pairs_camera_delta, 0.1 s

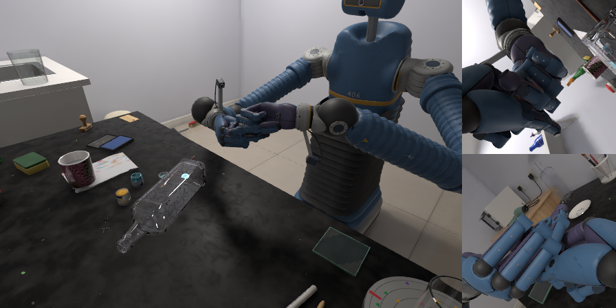R 80 -50 627, 93 20 -31, -37 53 -76, 0, tips 16 43 145, 16 53 137, 6 35 75, -9 36 57. L 5 -55 578, -90 26 -35, 43 41 -81, 0, tips 17 -38 146, 16 -48 138, 6 -39 69, -9 -36 57. Camera 459, -1 -86 -50

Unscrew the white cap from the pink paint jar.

R: position x=-2 y=+0 z=-1 rotation rx=+0.4 ry=+0.4 rz=+0.1 thumb thumb_x=+6 thumb_y=+40 thumb_z=-14 index index_x=+3 index_y=-27 index_z=-12 middle middle_x=+0 middle_y=+0 middle_z=-4 ring ring_x=+0 ring_y=+0 ring_z=-1 | L: position x=+4 y=+3 z=+0 rotation rx=+1.3 ry=-5.1 rz=-2.1 thumb thumb_x=+2 thumb_y=-39 thumb_z=-12 index index_x=+5 index_y=+32 index_z=-19 middle middle_x=+0 middle_y=+2 middle_z=-2 ring ring_x=+0 ring_y=+0 ring_z=+0
